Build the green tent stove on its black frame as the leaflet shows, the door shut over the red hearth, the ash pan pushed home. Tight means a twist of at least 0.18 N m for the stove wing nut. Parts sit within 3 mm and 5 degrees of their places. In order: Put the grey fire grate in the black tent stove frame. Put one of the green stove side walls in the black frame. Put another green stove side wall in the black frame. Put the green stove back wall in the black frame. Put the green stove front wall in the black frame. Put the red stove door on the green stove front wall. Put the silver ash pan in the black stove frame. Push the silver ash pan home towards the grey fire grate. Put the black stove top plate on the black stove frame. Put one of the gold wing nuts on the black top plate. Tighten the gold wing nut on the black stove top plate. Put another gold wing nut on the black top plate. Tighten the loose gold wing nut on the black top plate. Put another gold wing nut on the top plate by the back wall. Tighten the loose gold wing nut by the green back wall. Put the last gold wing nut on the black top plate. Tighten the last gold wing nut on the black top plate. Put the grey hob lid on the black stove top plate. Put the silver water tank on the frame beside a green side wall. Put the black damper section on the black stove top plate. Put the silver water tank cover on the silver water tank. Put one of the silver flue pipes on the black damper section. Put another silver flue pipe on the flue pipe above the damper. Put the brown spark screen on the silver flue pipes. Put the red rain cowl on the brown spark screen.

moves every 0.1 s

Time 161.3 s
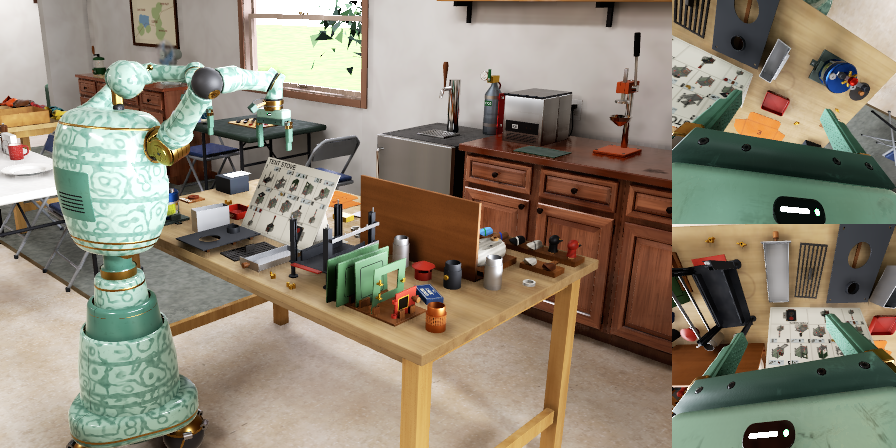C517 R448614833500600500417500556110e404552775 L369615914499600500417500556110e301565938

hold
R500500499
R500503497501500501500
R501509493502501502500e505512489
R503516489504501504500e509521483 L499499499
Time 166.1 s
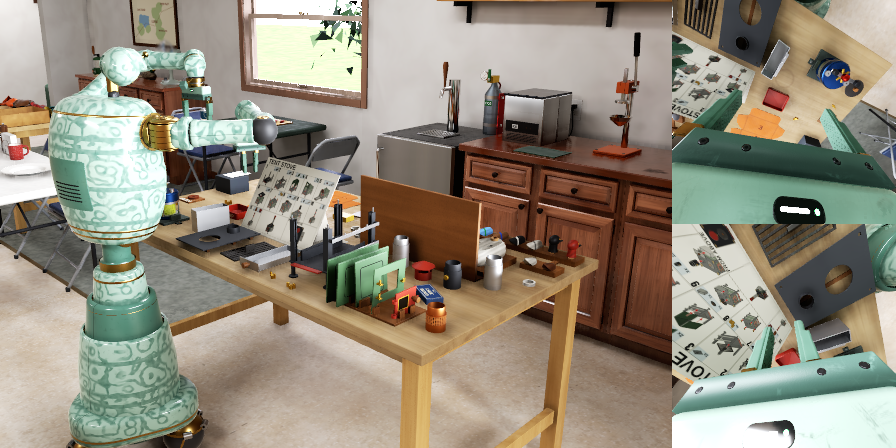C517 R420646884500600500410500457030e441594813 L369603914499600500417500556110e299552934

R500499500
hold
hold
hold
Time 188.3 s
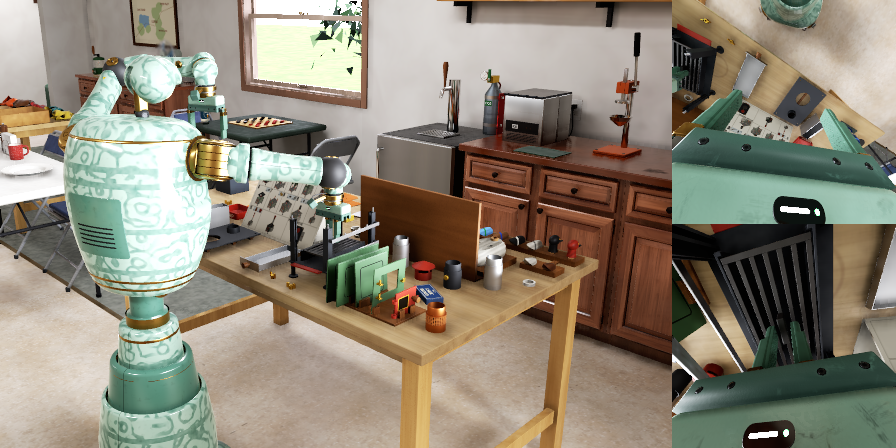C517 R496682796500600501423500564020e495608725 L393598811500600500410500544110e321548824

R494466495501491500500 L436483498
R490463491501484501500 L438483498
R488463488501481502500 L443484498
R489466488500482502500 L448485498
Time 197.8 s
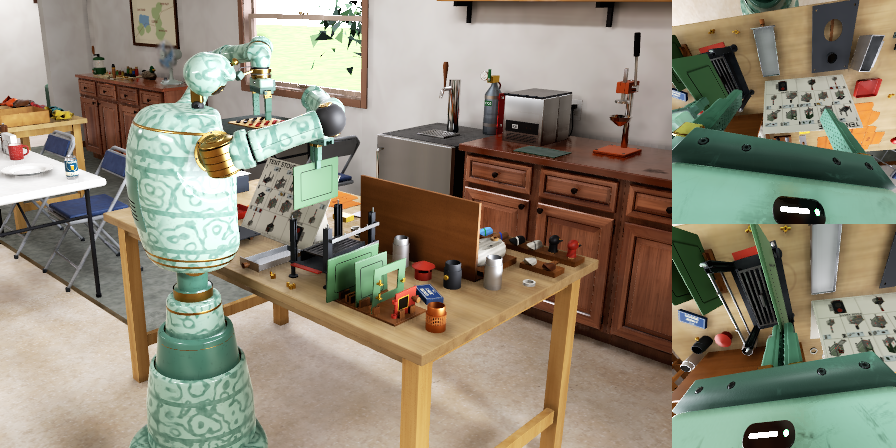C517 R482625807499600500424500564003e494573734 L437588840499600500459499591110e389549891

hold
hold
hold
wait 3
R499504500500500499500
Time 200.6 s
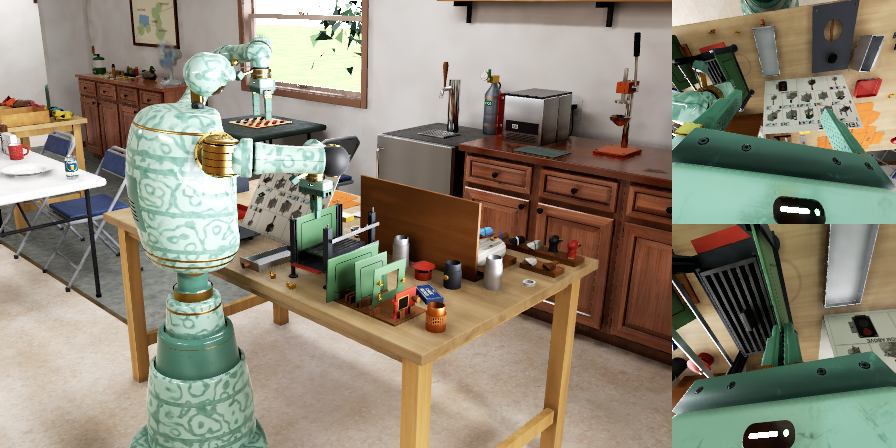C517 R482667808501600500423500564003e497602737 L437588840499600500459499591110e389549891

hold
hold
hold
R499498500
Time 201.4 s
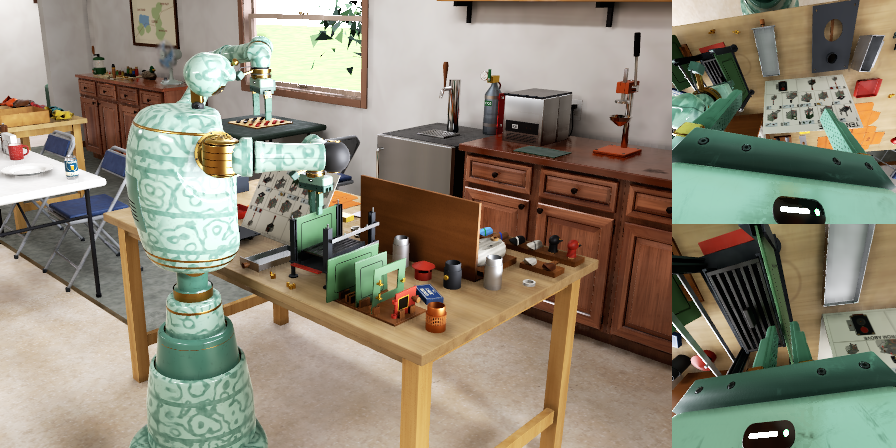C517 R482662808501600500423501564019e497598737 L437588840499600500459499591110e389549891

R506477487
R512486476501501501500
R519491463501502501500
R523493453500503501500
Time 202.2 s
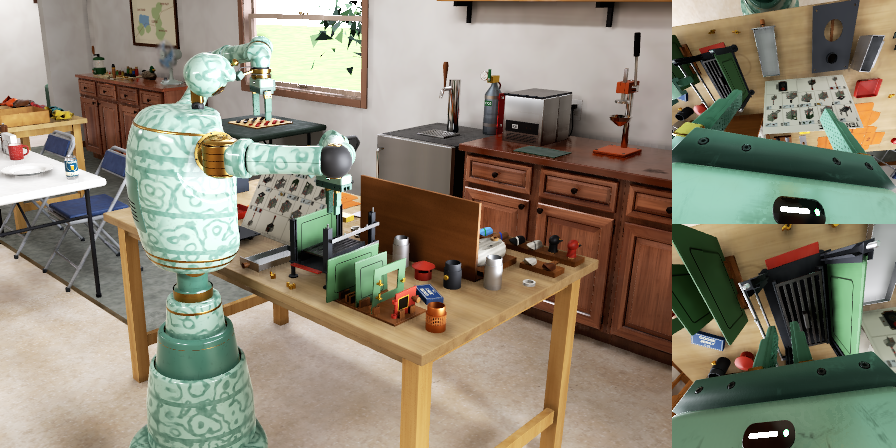C517 R498655776499600502427498568019e497596702 L437588840499600500459500591110e389549891

R525515447500503501500
R525518449500503501500
R523520454500502501500
R519518462500502501500
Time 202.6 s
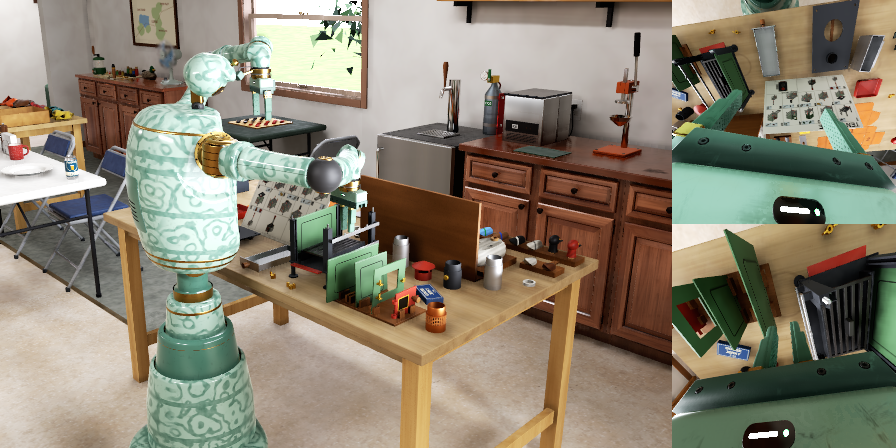C517 R508662755497600503429496571019e490600684 L437588839499600500459499591110e389549891

R513514472
R508509482500501500500
R504504491
hold
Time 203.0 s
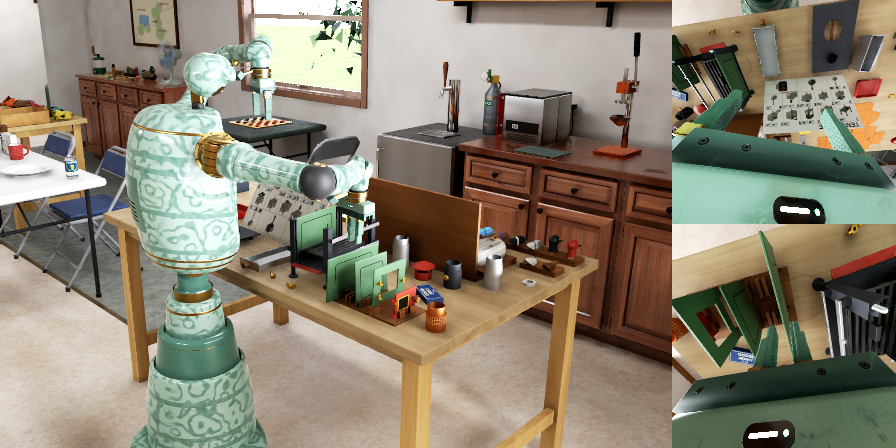C517 R512666746496600503431495572019e486602678 L437588839499600500459499591110e389549891

R500500500
hold
hold
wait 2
R499507500
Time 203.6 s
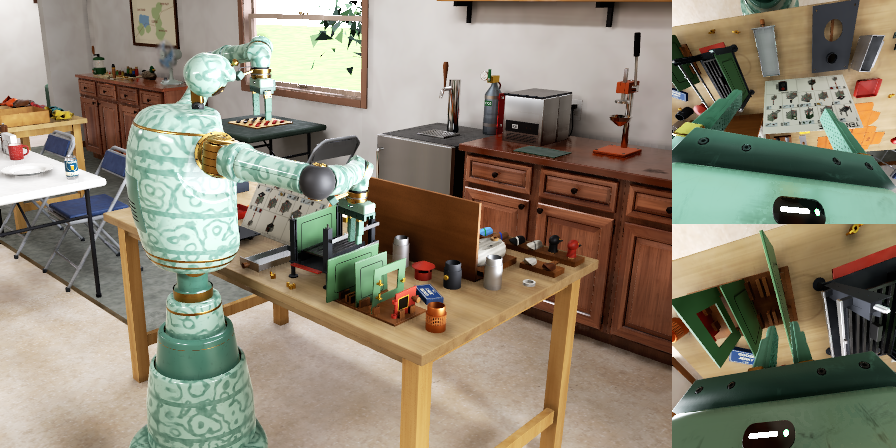C517 R512667746497600503431496572019e486602678 L437588839499600500459499591110e389549891

R498515500
R498520499
R499522499
R499520500
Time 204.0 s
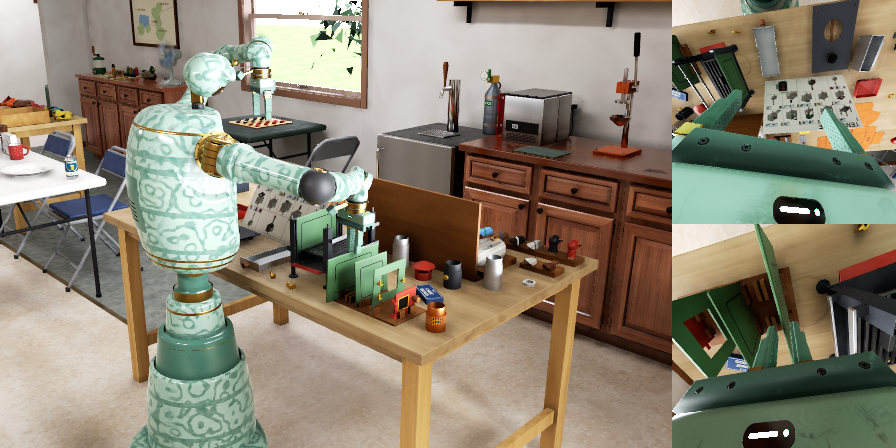C517 R512676746496600503431495572019e486606678 L437588839499600500459499591110e389549891

R498516501
R499508500
hold
R500500500
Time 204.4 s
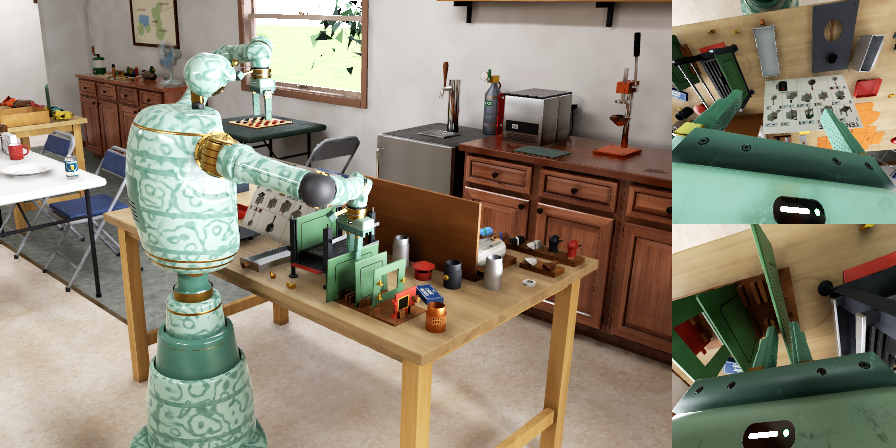C517 R512679746496600503431496572019e486608679 L437588839499600500459499591110e389549891

hold
R499500500500500500481
hold
hold
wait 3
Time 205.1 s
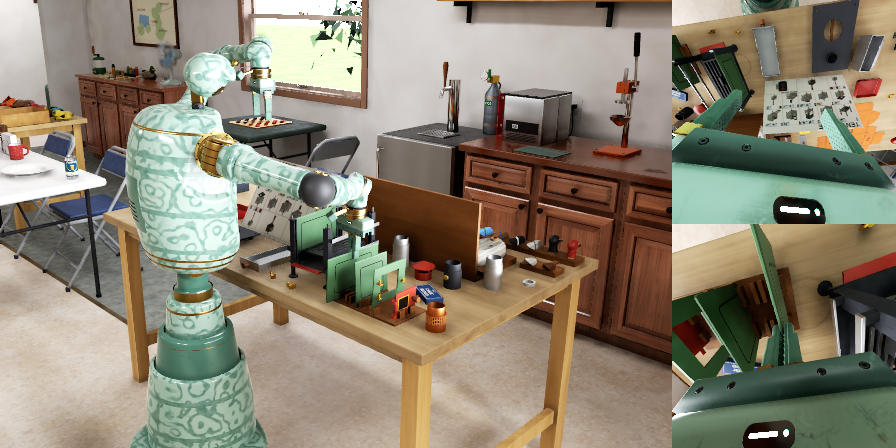C517 R512679747496600503430495572003e486608679 L437588840499600500459499591110e389549891

R500498499
R500491499500500500500
R501483499
R502473501
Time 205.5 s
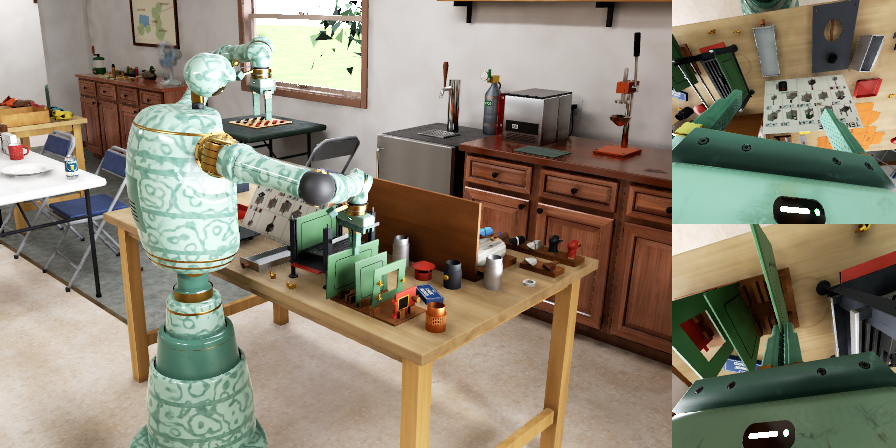C517 R512675746496600503430495572004e486606678 L437588839499600500459499591110e389549891

R502465503
R505460512500499499500
R509458521500498499500
R512454529500497499500
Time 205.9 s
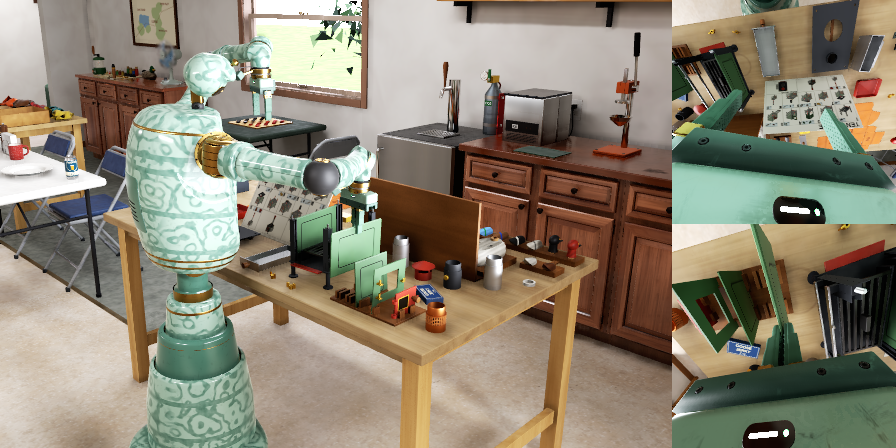C517 R515658752497600502429496570003e489600681 L437588839499600500459499591110e389549891

R514452533500497499500
R514450534499497499500
R512450535499497498500
R506452537500498498500
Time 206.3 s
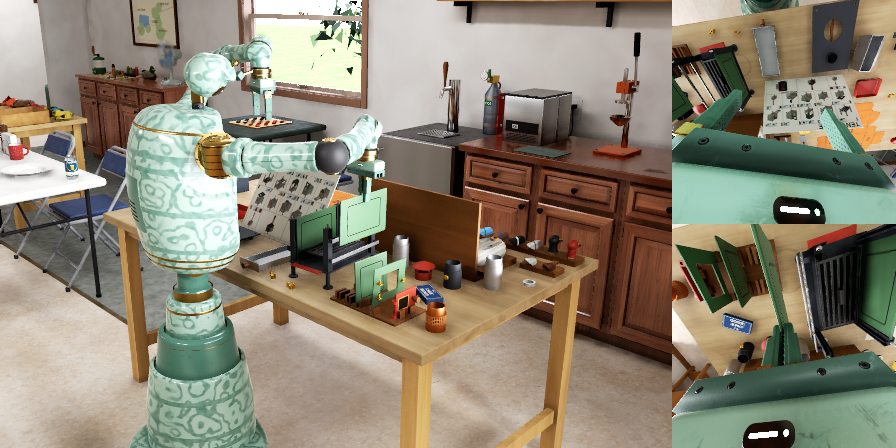C517 R520638766498600501426498567003e495590696 L437588839499600500459499591110e389549891

R497457538500498498500
R486467537500497499500
R477478533500497499500
R478487524
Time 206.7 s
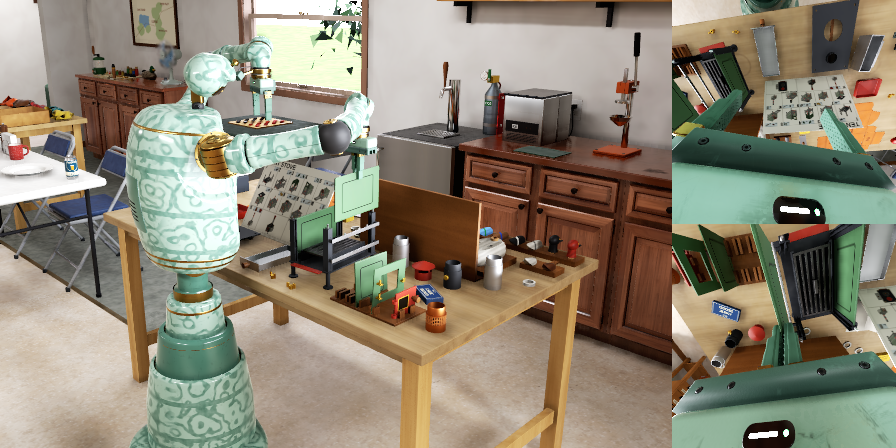C517 R514626781500600500424500565003e497580710 L437588840499600500459499591110e389549891

R484493514500499499500
R491497507
hold
hold
hold
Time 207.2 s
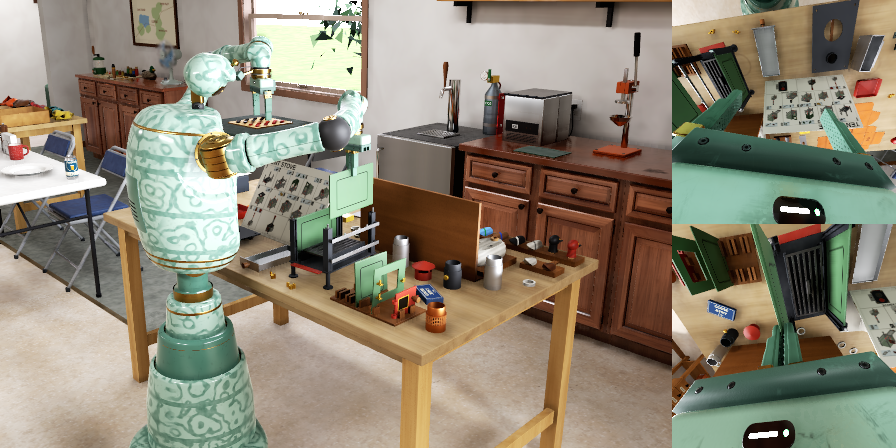C517 R511625784500600500423500564003e497578713 L437588840499600500459499591110e389549891

hold
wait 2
R499503499
R499507499
R499510500
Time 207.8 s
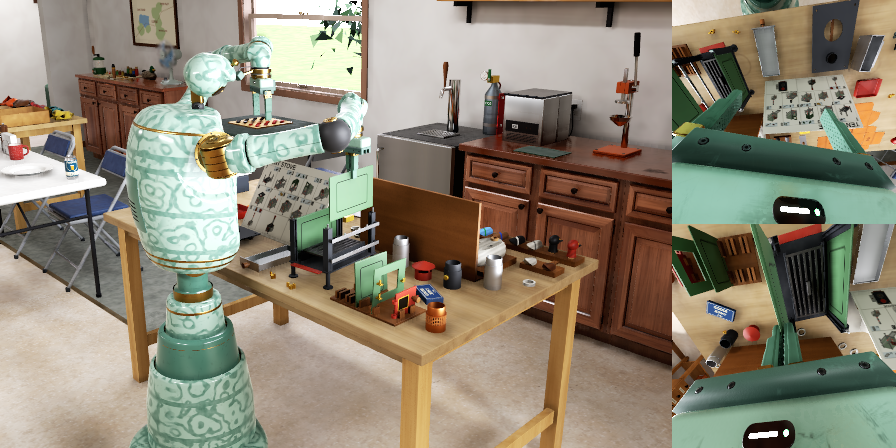C517 R511627784500600500423500564003e497579712 L437588840499600500459499591110e389549891

R499510500499500501500
R498510500
R499511500500500500500
R499512499
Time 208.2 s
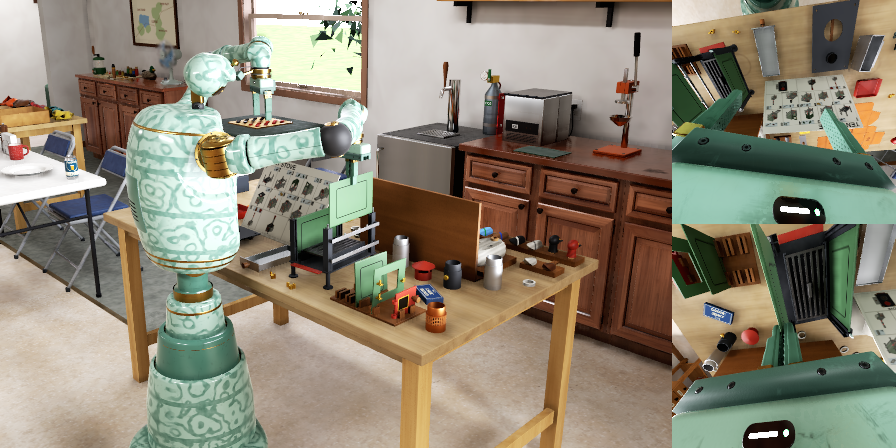C517 R511633784500600500423500564003e497582713 L437588840499600500459499591110e389549891

R499514499
R500521499
R500529500
R500537500
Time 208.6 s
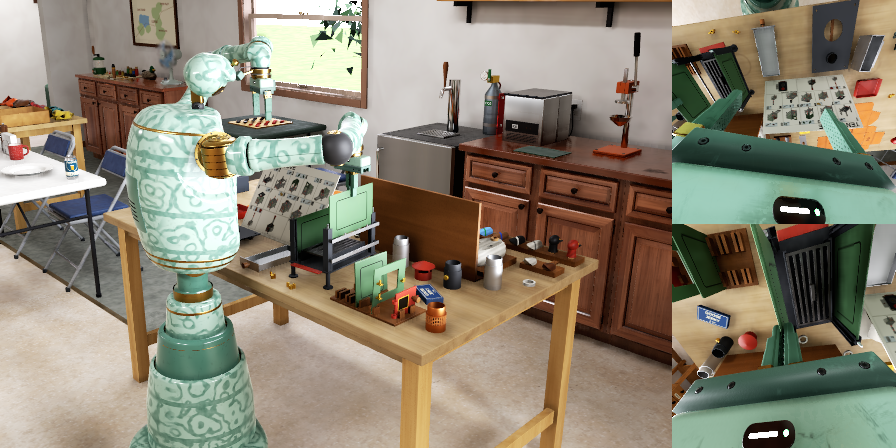C517 R511643784500600500423500564003e498588712 L437588840499600500459499591110e389549891

R499541499
R499541499
R499539499
R500531499
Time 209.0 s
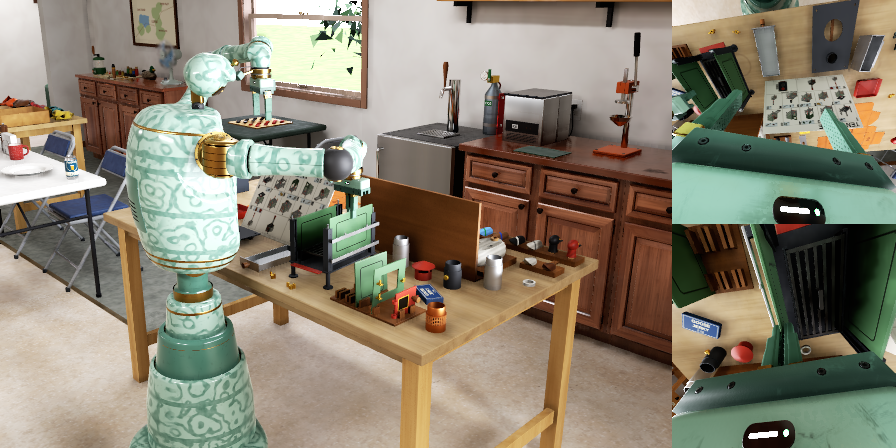C517 R511661784499600500423500564004e499599712 L437588840499600500459499591110e389549891

R500521499
R500514499
R500510499
R500505499
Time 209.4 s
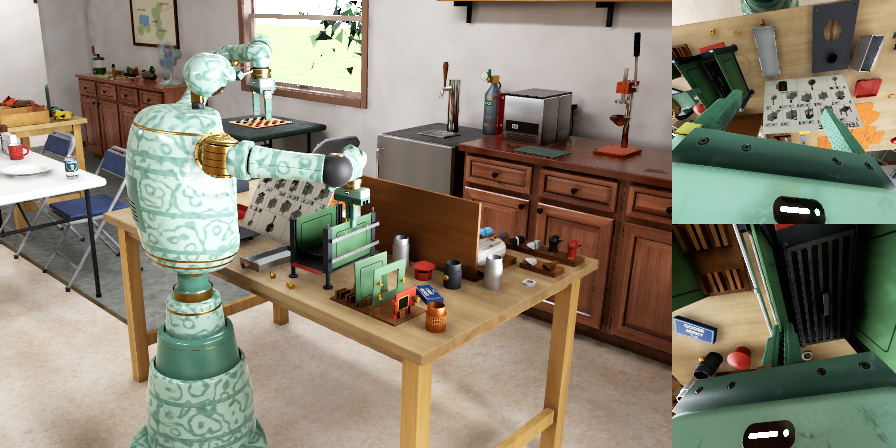C517 R511667784499600500423499564004e498603712 L437588840499600500459499591110e389549891

hold
hold
R500501499499500500515
hold
hold
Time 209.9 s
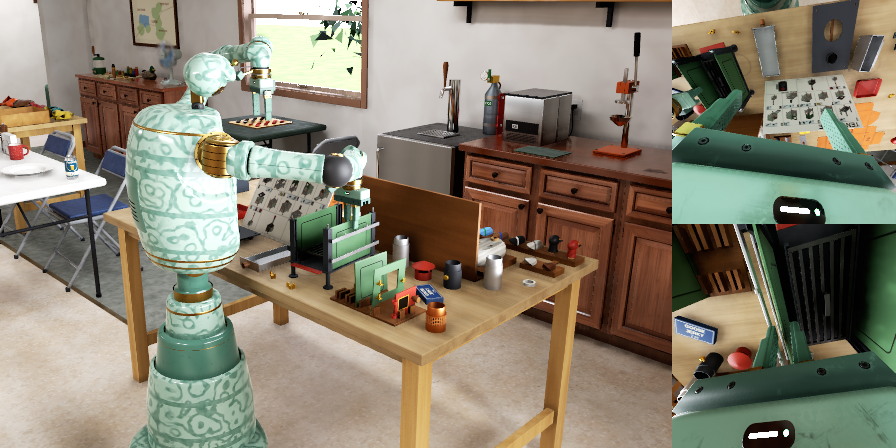C517 R511667784499600499423500564018e498604712 L437588839499600500459499591110e389549891

hold
R499494501
R500486501
R500478499
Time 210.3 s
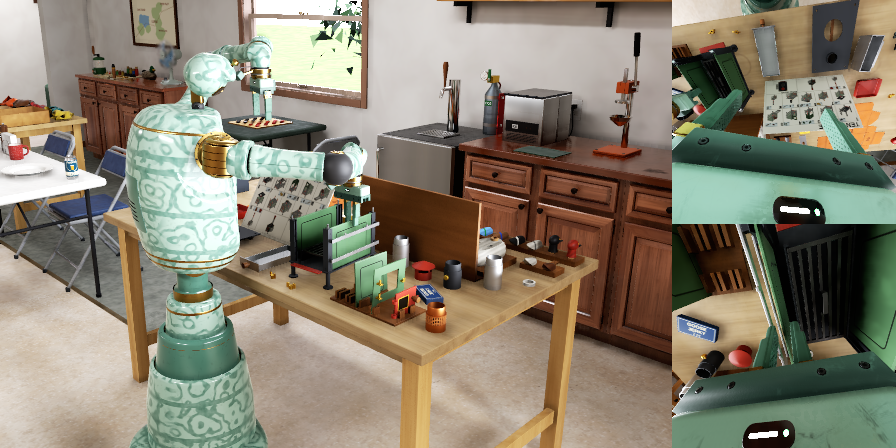C517 R511664784499600499423500564018e498602713 L437588840499600500459499591110e389549891

R500473497
R502477488
R506488475500501499500
R511498460500503499500
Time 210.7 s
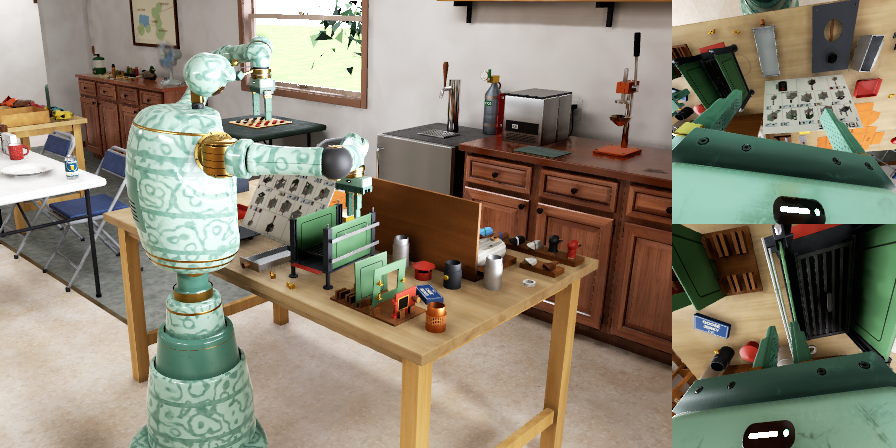C517 R513656777501600499424501565018e498597707 L437588840499600500459500591110e389549891

R514503447499504499500
R516507440498504499500
R516512438498503498500
R515515442498503499500
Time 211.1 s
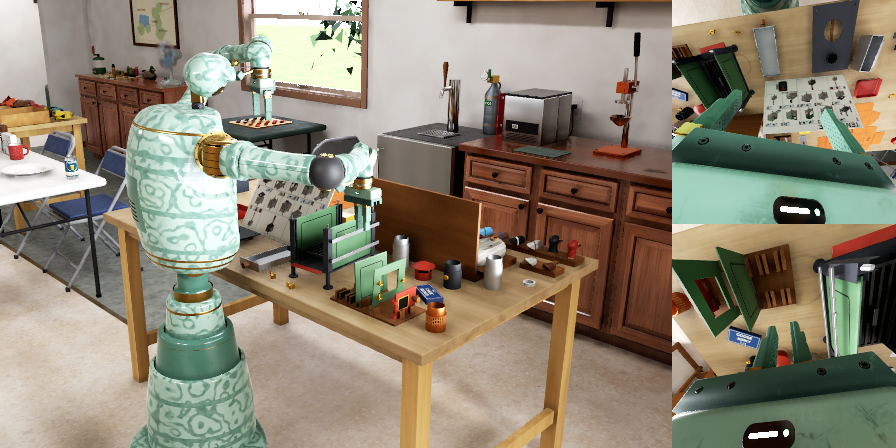C517 R520660752503600497428504569018e492599688 L437588839499600500459500591110e389549891

R514517446499503499500
R511515457499503499500
R507511469
R504506482499501499500
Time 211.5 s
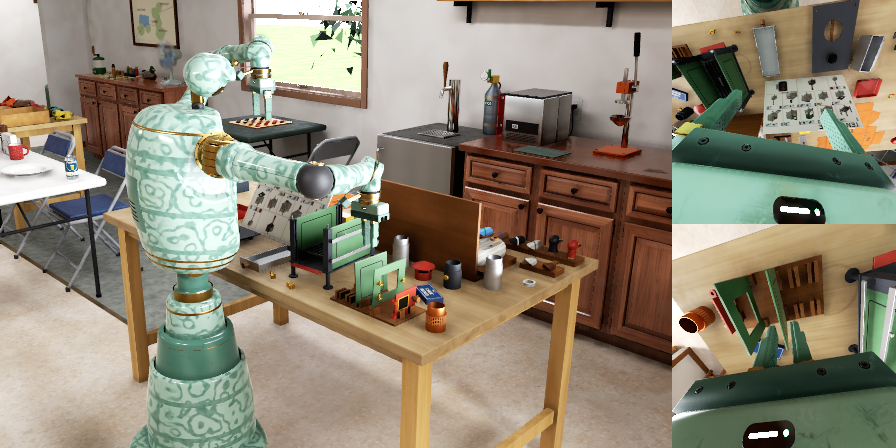C517 R524666735503600496430505571018e485601676 L437588839499600500459499591110e389549891

hold
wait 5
R500500500
hold
hold
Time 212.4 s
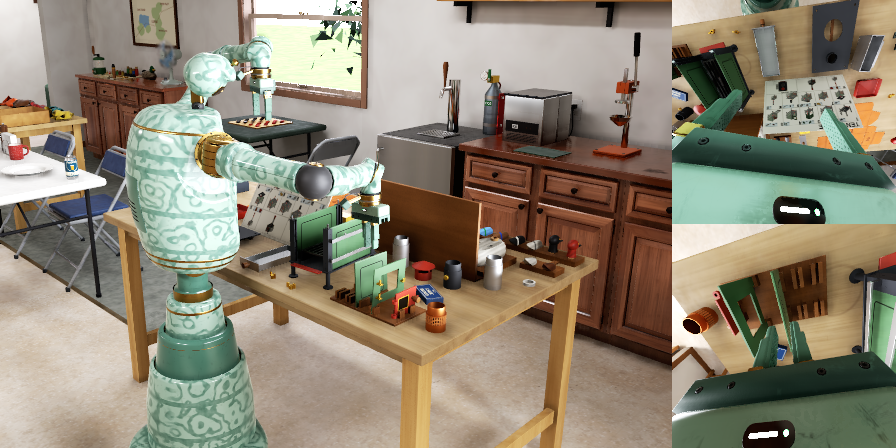C517 R524666734504600496430506571018e484601675 L437588839499600500459499591110e389549891

hold
R500507499
R500515498
R500520498
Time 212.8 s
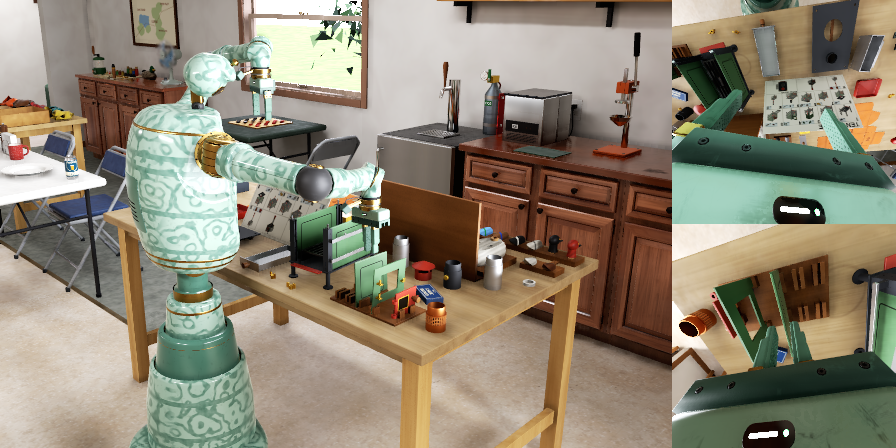C517 R524671734504600496430505572018e484602675 L437588840499600500459499591110e389549891

R499522498
R499520498
R500516498
R500509499
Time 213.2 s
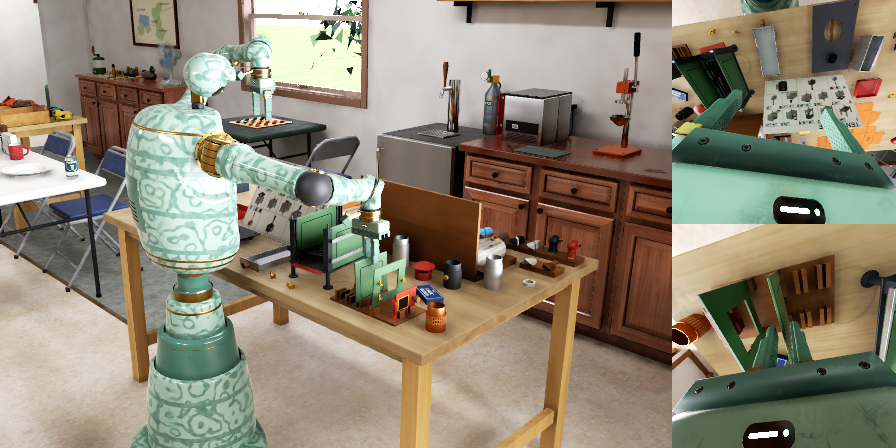C517 R524679733504600496430505571018e484606675 L437588839499600500459499591110e389549891

hold
hold
hold
R500499500500500500481
hold
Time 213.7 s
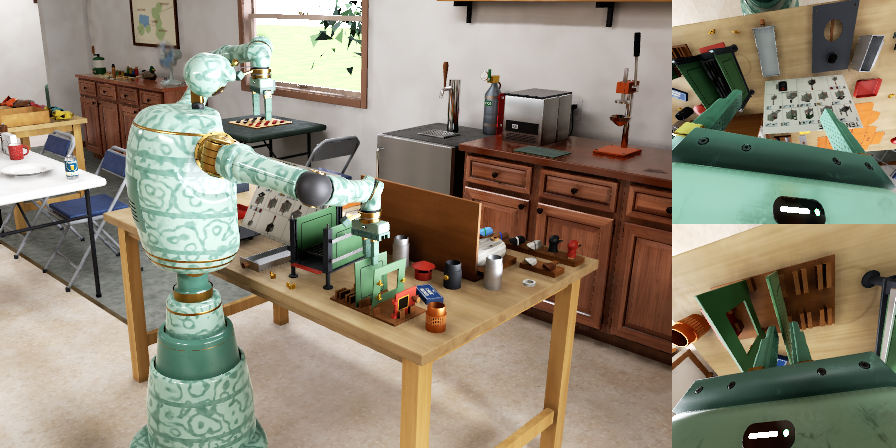C517 R524679733504600496430505571004e484606675 L437588839499600500459499591110e389549891

hold
hold
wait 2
R499495500
R499488500
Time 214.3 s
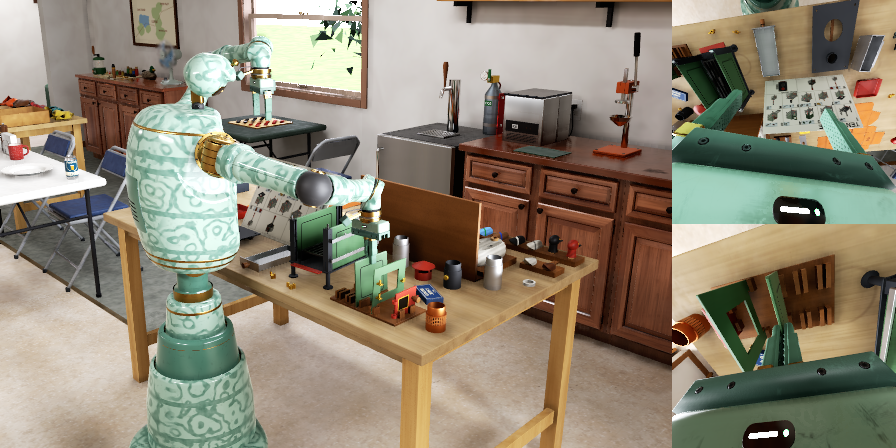C517 R524678733504600496430505571003e484606675 L437588839499600500459499591110e389549891

R499479502
R499470503
R498463510500495500500
R497460520500486501500
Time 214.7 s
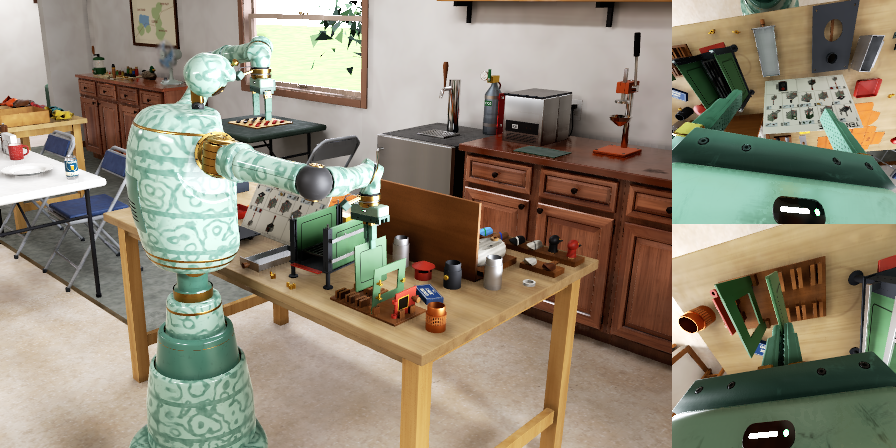C517 R524665736504600496427505568003e485602675 L437588839499600500459499591110e389549891

R497457531501478501500
R496454537501473501500
R496452540501471500500
R496452540501471500500
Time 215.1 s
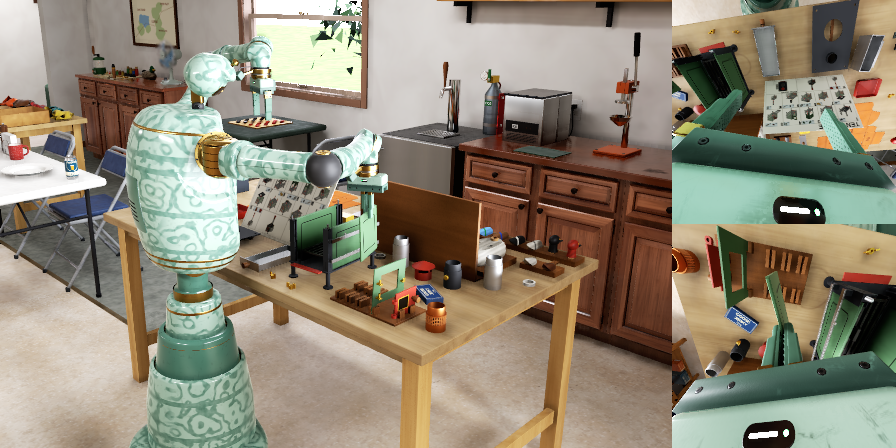C517 R522646752504600498406504534003e490596684 L437588839499600500459499591110e389549891

R496454542501472501500
R495456544500472501500
R495461547500472501500
R494466551501471501500
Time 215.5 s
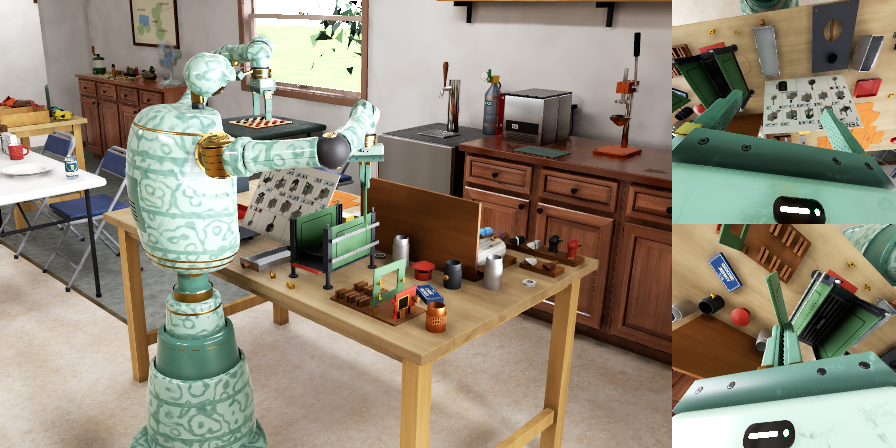C517 R520628771502600500400502493003e496587700 L437588839499600500459499591110e389549891

R494473555501471500500
R494481557500472500500
R493488560500471500500
R493497560500472500500
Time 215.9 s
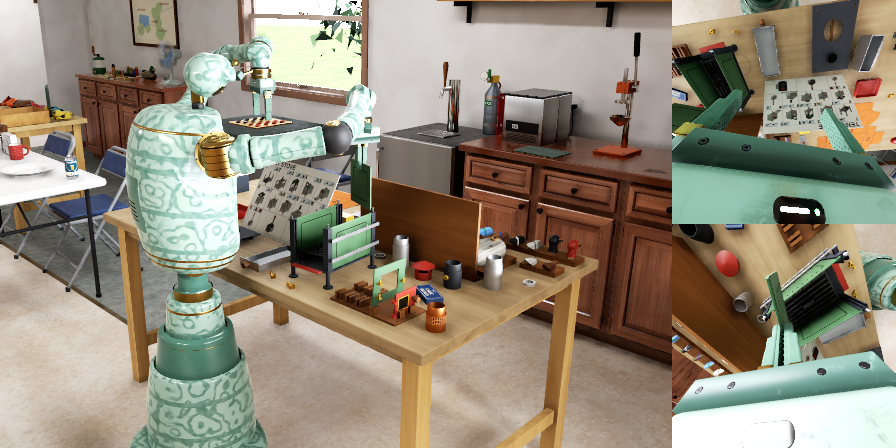C517 R518621795501600500412501452003e498583724 L437588840499600500459499591110e389549891

R493503558500473500500
R494507551500476500500
R495507540501481500500
R497505528501486500500
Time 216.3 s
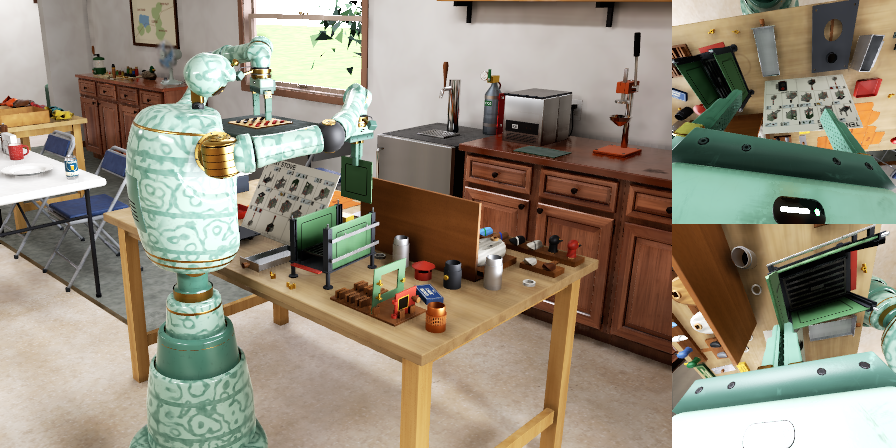C517 R515624815500600500432500426003e494587746 L437588840499600500459499591110e389549891

R499504516500492500500
hold
hold
R500499499
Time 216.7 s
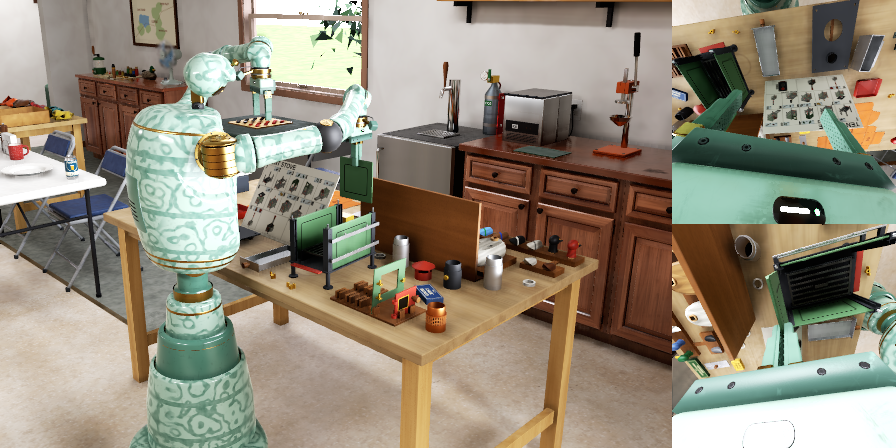C517 R515625818500600500436500423003e492588751 L437588840499600500459499591110e389549891

hold
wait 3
R499503499
R498508499
R498510499501500499500
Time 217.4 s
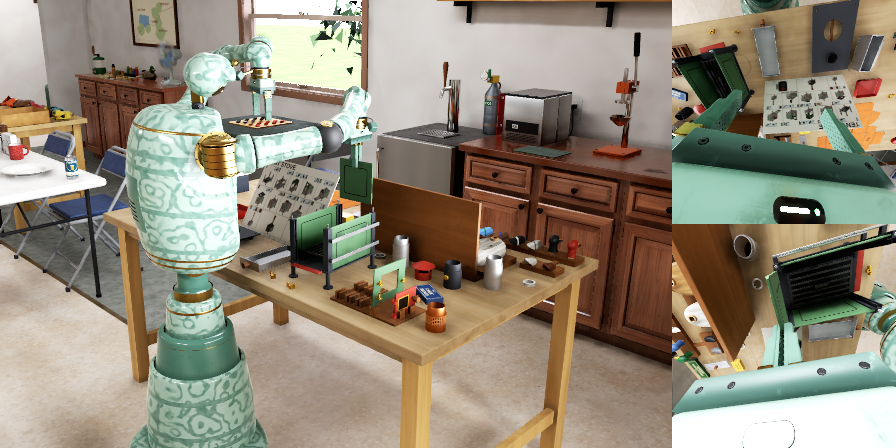C517 R515627818500600500436500424003e492589751 L437588840499600500459499591110e389549891

R499510500
R499510500
R499511499
R499512499
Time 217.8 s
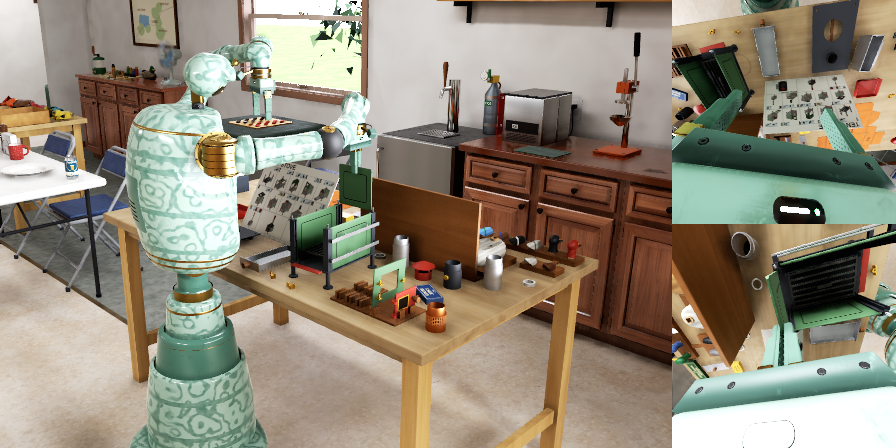C517 R515631818501600501436501423003e493592750 L437588840499600500459499591110e389549891

R500515500
R499522500
R499529500
R500537499
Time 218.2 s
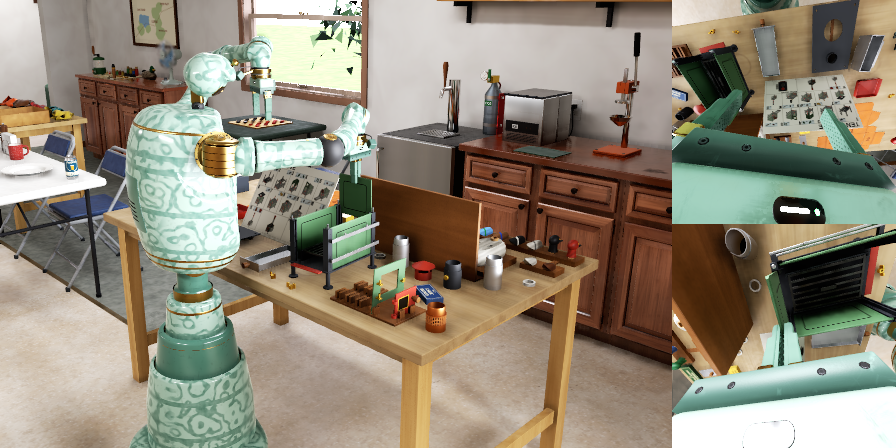C517 R515641818501600501436501423003e493599749 L437588840499600500459499591110e389549891

R500542499
R499543500
R499539500
R499530500
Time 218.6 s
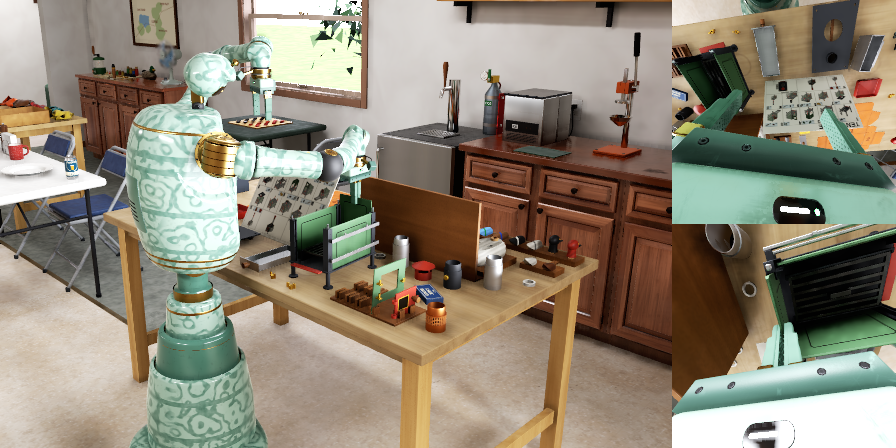C517 R515659818501600501436501424003e492610748 L437588840499600500459499591110e389549891

R499521500
R499515499
R500510499499500500500
R500505500
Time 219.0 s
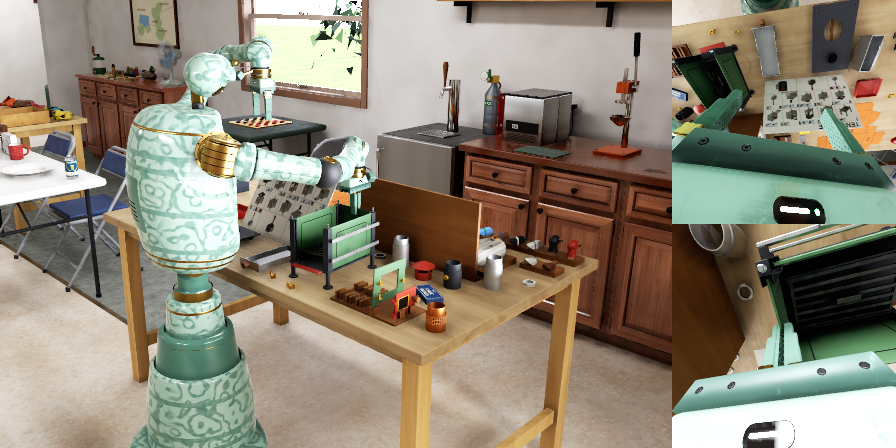C517 R515667818500600500436501424003e491614749 L437588840499600500459499591110e389549891

hold
hold
R500501499500500500516
hold
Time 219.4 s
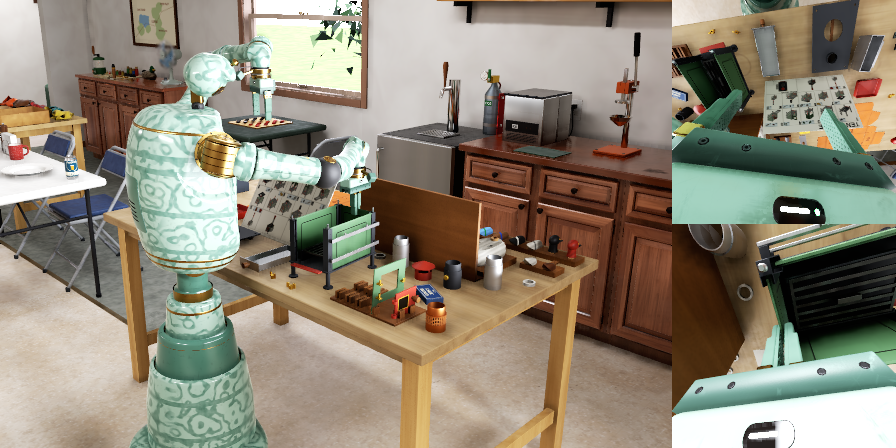C517 R515667818500600500436500423018e491614749 L437588839499600500459499591110e389549891

hold
hold
R499498500
R499491500
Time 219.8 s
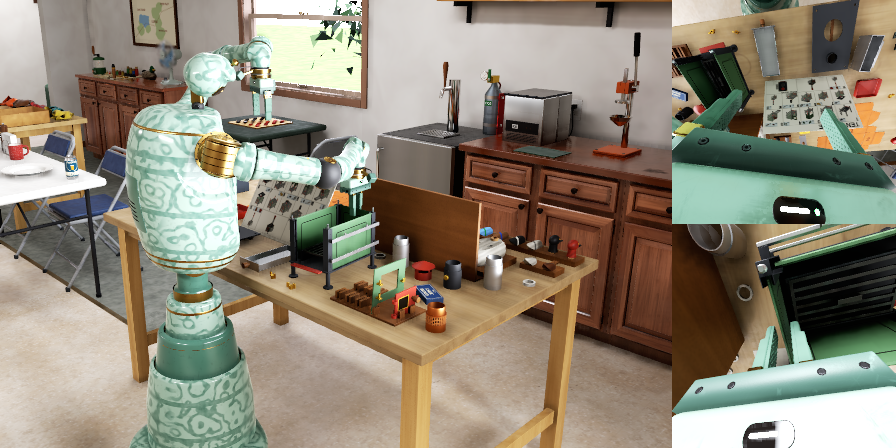C517 R515667818500600500436500423019e491614749 L437588840499600500459499591110e389549891

R499483500
R500476498
R501474495500499500500
R503481485500494500500
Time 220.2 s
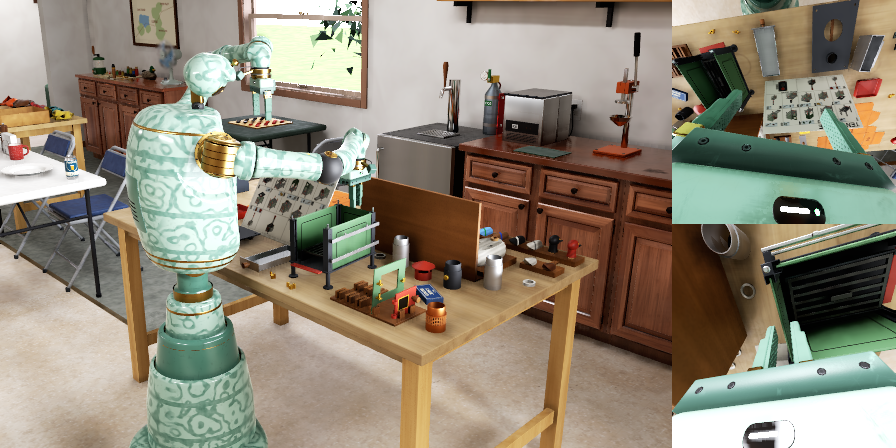C517 R515658817501600500436501423019e493609748 L437588840499600500459499591110e389549891

R506491472501488500500
R510498457501481500500e509510458
R513500446501477500500e508513450
R514502442500475500500
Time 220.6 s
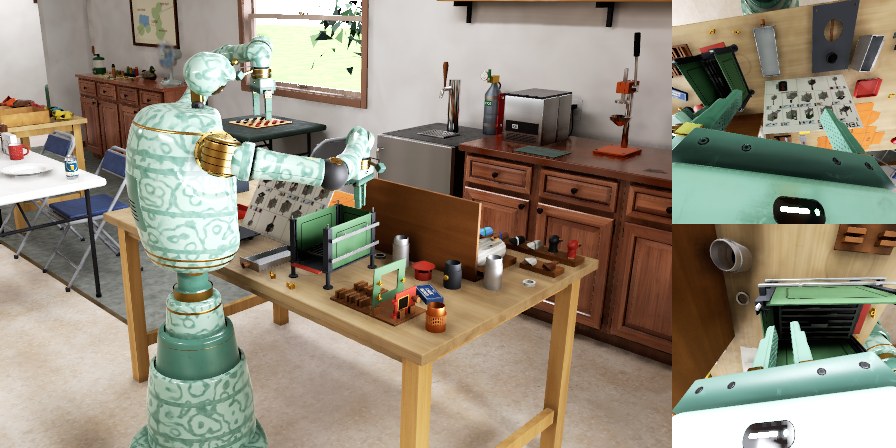C517 R519656801501600502457502410019e496612731 L437588840499600500459499591110e389549891

R514503439500474500500
R514504438500473500500
R514505438500473501500
R514506439501473501500
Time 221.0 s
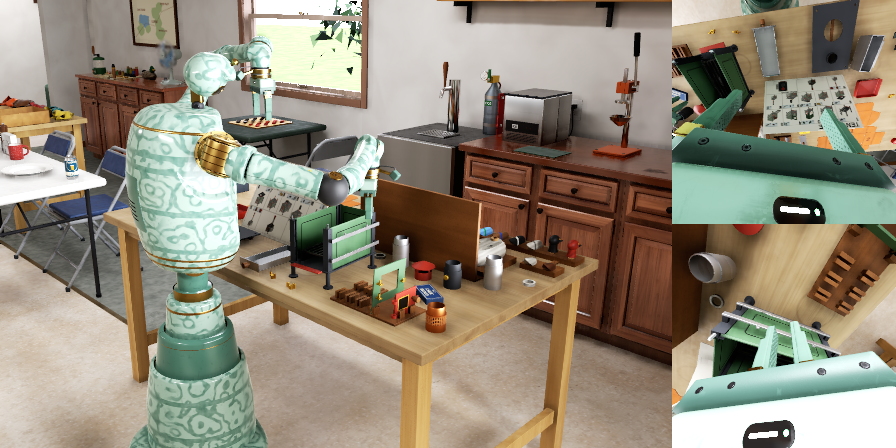C517 R525657775501600503494503400019e495616708 L437588840499600500459500591110e389549891

R514506439501474501500
R514507439500474500500
R514509440500474500500
R514510440500474501500e482509467
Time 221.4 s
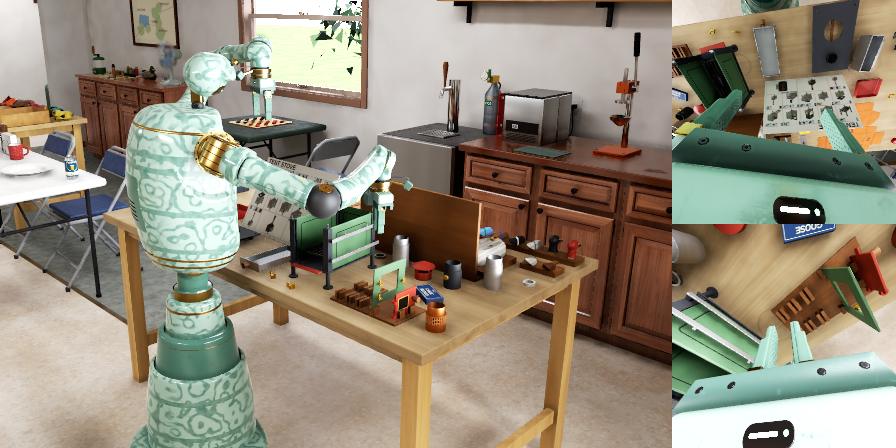C517 R531661750499600504532504405019e489619690 L437588840499600500459500591110e389549891

R513510442500474501500
R512510446500476500500
R511509452501478500500
R508507464500484500500
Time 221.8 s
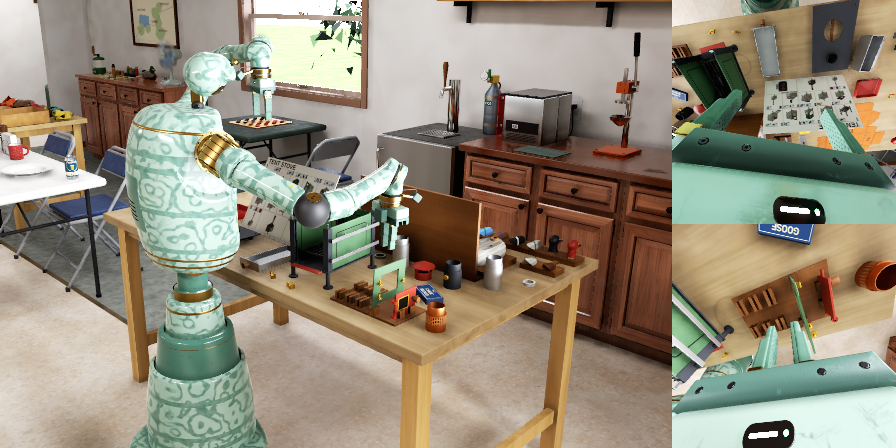C517 R536665727497600505562506422019e482622679 L437588839499600500459499591110e389549891

R505504477500490500500
R502502489500495500500
hold
hold
